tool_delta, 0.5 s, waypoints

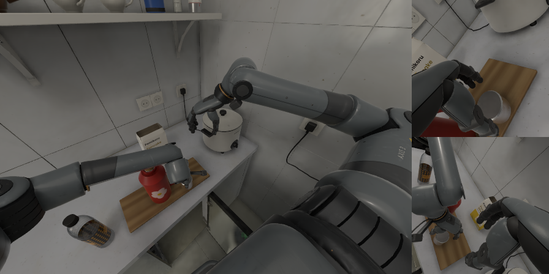R -8 314 388, 0 100 -1, -97 0 24, 60, tips 17 8 123, 27 85 125, 6 85 124, -16 85 121. L -98 587 368, 0 100 -1, 20 -1 -98, 83, tips 17 3 124, 28 -96 125, 6 -96 125, -17 -97 121. Base. Camera 679, 0 67 74, 100 0 0

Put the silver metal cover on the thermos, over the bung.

R500500500500500500501t500499500i500501500m500500500r500500500 L500500537500500500471t500488500i499512500m500514500r501515500 B500500500
